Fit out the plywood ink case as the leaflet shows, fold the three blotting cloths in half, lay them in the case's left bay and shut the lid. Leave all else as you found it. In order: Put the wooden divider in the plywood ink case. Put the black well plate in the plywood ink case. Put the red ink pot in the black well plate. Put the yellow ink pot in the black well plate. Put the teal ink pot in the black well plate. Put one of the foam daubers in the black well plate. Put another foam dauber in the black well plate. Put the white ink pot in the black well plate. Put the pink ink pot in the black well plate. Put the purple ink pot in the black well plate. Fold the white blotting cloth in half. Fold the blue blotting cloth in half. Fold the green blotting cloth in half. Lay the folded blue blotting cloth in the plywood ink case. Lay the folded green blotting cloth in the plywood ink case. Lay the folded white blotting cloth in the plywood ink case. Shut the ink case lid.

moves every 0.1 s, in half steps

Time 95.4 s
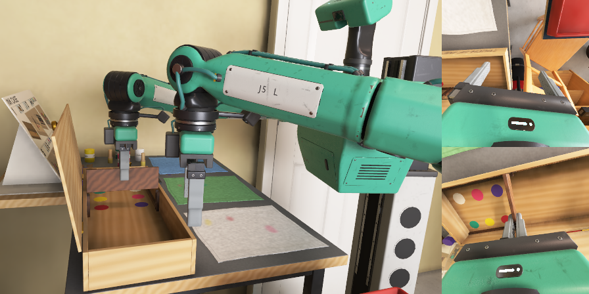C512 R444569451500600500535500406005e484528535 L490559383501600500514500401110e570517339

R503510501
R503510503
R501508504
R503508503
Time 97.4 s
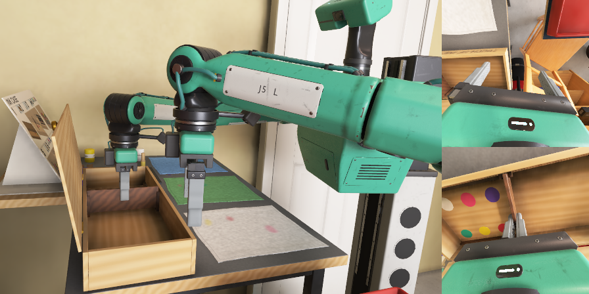C512 R445582451500600500536500407005e484535536 L490559383501600500514500401110e570517339

R501510502
R503508503
R503508503
R501508504
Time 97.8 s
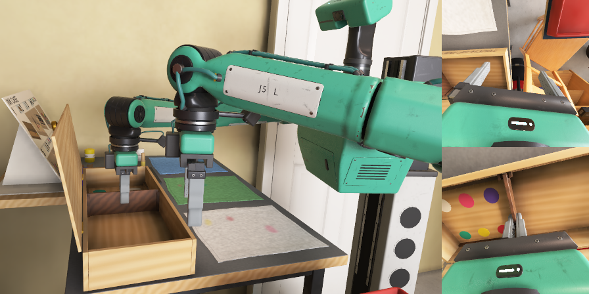C512 R445583451500600500536500407005e484536536 L490559383501600500514500401110e570517339

R503498501500500500500
hold
R501498502
hold
hold
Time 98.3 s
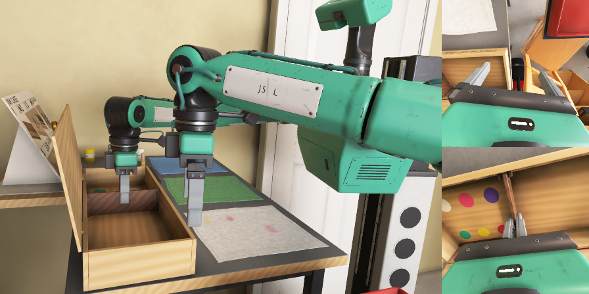C512 R445583451499600500536500407005e484536536 L490559383501600500514500401110e570517339

R503498503
R503498503500500500520
hold
hold
hold
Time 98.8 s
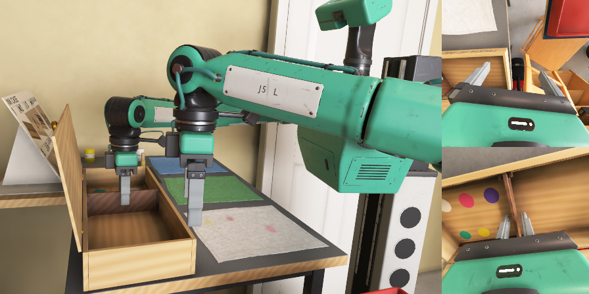C512 R445583451500600500536500407025e484536536 L490559383501600500514500401110e570517339

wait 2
R501484502
R501468502
R503450501
R503440503500500500503
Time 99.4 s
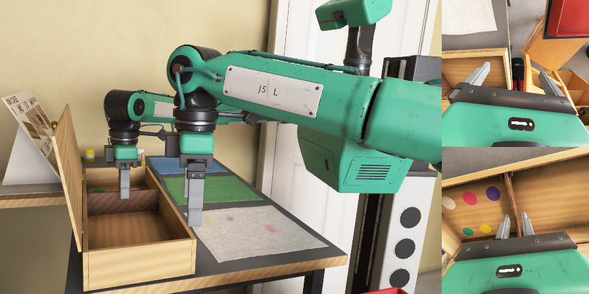C512 R444578451500600500536500407025e484533535 L490559383501600500514500401110e570517339

R501434508
R498438520
R496454539
R494472559e491488549
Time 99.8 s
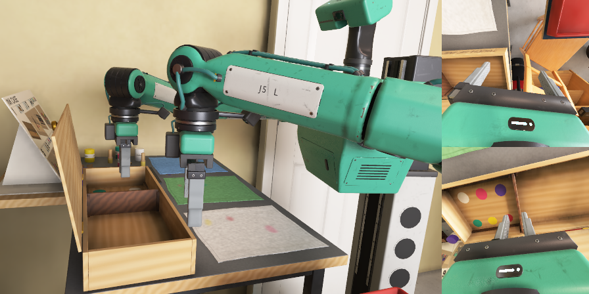C512 R444566454500600500536500407028e483528538 L490559382501600500514500401110e570517339

R492488574
R492496580
R491500583
R491498583501500497503
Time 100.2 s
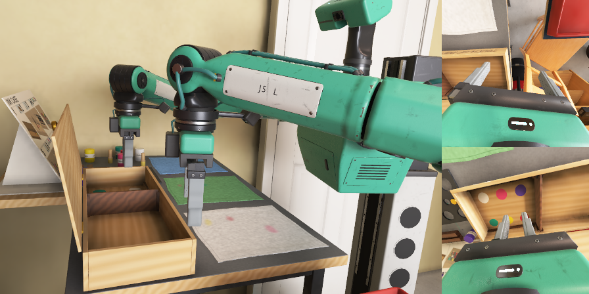C512 R442565470499600500536500407028e481529554 L490559383501600500514500401110e570517339

R491500583
R491500583e504504570
R492500585500502500500e506504570
R491498583e506502563
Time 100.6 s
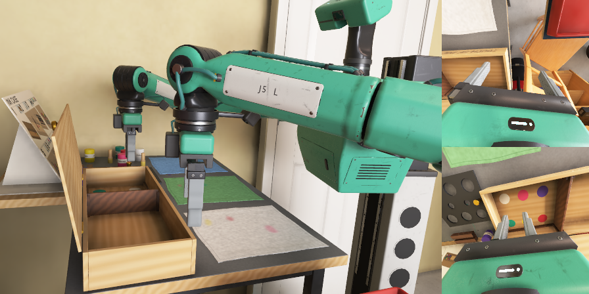C512 R439565487500600500535500406031e482530569 L490559383501600500514500401110e571516339

R491500583e510506564
R491500583e511506561
R491498583e513502559
R491504583e514504556
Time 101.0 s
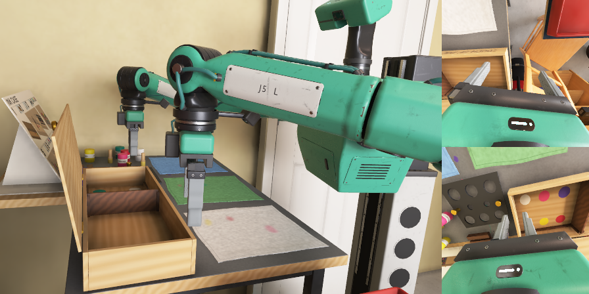C512 R437566504500600500535500406031e484531583 L490559383501600500514500401110e571517339

R491512570
R494526554
R500540532
R501542515
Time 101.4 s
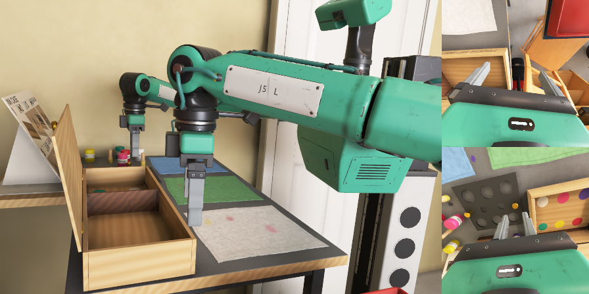C512 R435571516500600500535500406031e487534592 L490559383501600500514500401110e571517339

R501536504
R503526501
R503514501
hold
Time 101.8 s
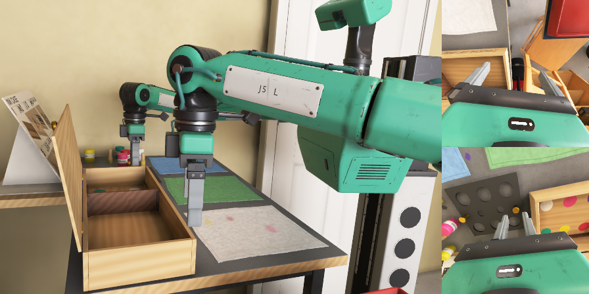C512 R435577516500600500535500406031e487537592 L490559383501600500514500401110e571517339

hold
hold
R501504502
R503512501
R503522501
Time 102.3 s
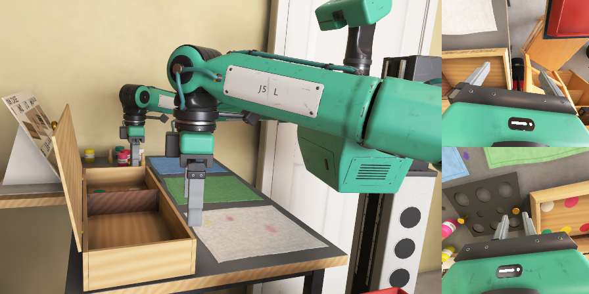C512 R435579516500600500535500406031e487537592 L490559383501600500514500401110e571517339

R503528501
R503532501500498500500
R503534501
R503532501
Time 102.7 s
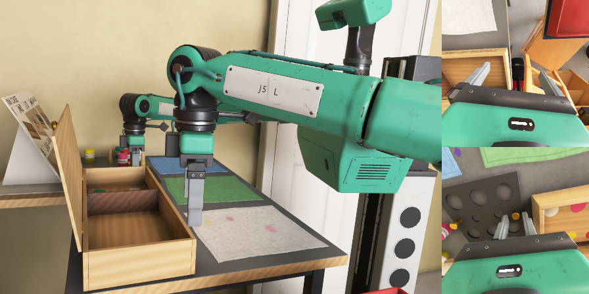C512 R435586516500600500536500407031e488541592 L490559383501600500514500401110e571517339

R503526501498500501500
R503518501
R503512501
hold
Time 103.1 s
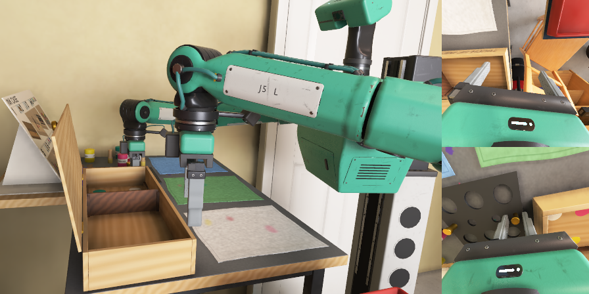C512 R435590516500600500536500407031e489543593 L490559383501600500514500401110e571517339

hold
hold
R501498502500498500469
hold
R503498501500500500500
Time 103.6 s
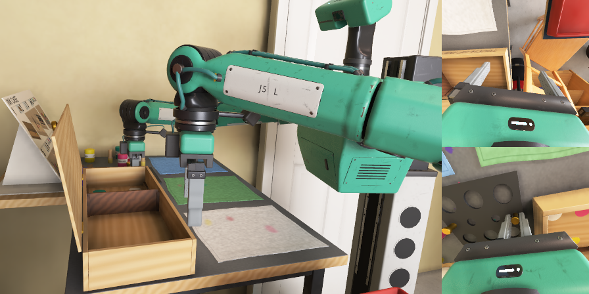C512 R435590516500600500537500407017e488543593 L490559383501600500514500401110e571517339

R503498503
hold
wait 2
R501490502
R501480502
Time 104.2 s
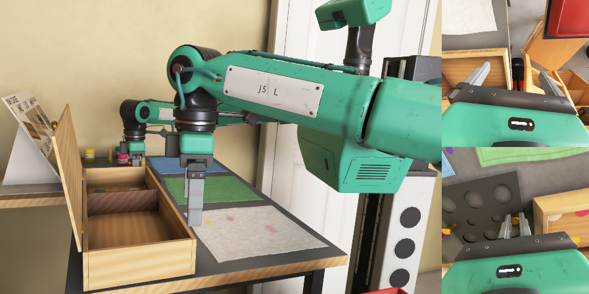C512 R435589516500600500536500407017e489543593 L490559383501600500514500401110e571517339

R501466502e494478496
R501456502
R501446502
R500446500
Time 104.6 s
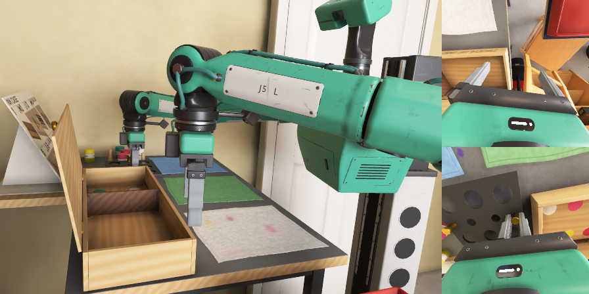C512 R435581516500600500536499407017e488539593 L490559383501600500514500401110e571517339

R500442500
R501444502
R501450502
R501460502
